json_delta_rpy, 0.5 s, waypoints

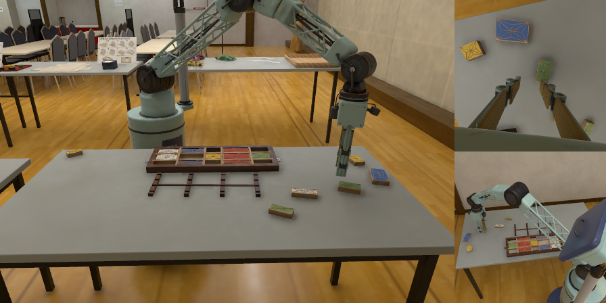R 983 108 72, -2 0 -100, 47 -88 -1, 58. Base. Camera 1429 -899 585, -65 64 -41, 71 71 0

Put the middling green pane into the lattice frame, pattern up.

{"arm": {"position": {"x": 50.5, "y": -19.7, "z": -9.1}, "rotation": {"roll": -0.4, "pitch": -1.0, "yaw": -4.6}}, "base": {"forward": -0.1, "left": -0.3, "turn_left": 0.0}}
